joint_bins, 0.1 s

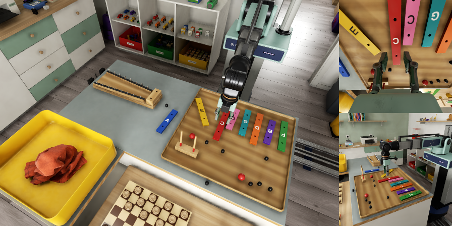R joints -4 91 79 99 0 -90 3, 687 40 75, 0 0 -100, -2 100 0, 41. Torso joints 607. Camera 1326 92 812, -58 -29 -76, -45 89 0

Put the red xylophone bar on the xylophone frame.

128 128 128 128 128 128 128 109 128
